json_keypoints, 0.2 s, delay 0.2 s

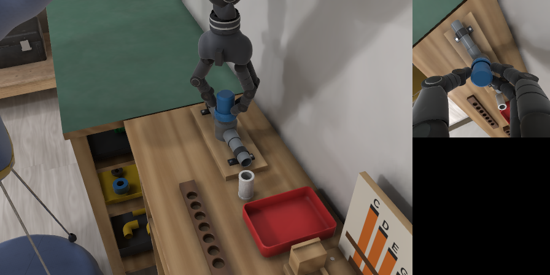R 604 -316 894, 0 0 -100, 63 -78 0, 36, tips 0 -31 176, 15 28 178, -15 27 177. Camera 152 -950 1466, 40 64 -66, 83 -56 -3
{"arm": {"points": [603.7, -316.2, 1013.5, 586.7, -293.9, 893.6, 621.6, -337.5, 893.5], "thumb": [0.0, -30.9, 176.4], "index": [15.2, 28.2, 178.2], "middle": [-15.2, 26.8, 177.5]}}

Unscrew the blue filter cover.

{"arm": {"points": [604.1, -315.8, 1013.5, 607.5, -282.1, 893.6, 601.6, -348.5, 893.4], "thumb": [0.0, -35.8, 176.4], "index": [15.2, 34.2, 178.2], "middle": [-15.2, 32.8, 177.5]}}
